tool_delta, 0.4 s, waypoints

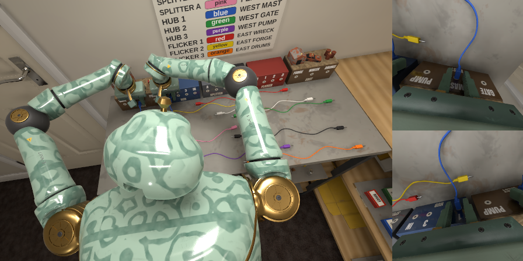R -178 638 550, -2 98 17, -99 0 -12, 26. L -315 637 532, -2 99 17, -99 0 -12, 26. Base. Camera 692, -8 86 51, 100 9 0

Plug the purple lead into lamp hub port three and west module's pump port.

R521496453500500500500 L521499453 B500500500
